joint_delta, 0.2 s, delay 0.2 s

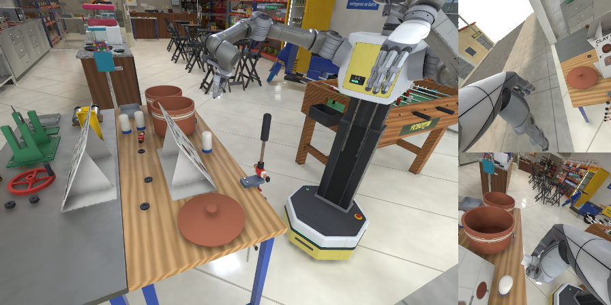R joints 91 64 -98 63 -97 107 -24, 649 -499 1118, 16 -18 -97, -76 -65 0, 10, tips 15 30 134, 17 65 135, 7 49 67, -11 47 60. L joints 74 42 -30 112 57 -116 62, 657 150 1321, 0 0 -100, -100 0 0, 104, tips 9 10 133, 25 -112 135, 7 -113 135, -11 -113 131. Torso joints 809. Base. Camera 1379 286 1481, -62 -57 -54, -70 72 4

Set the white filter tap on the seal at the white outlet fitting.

R485541495554487471498490t502517496i503483494m500500500r500500500 L501500500501500499501500 B500500500
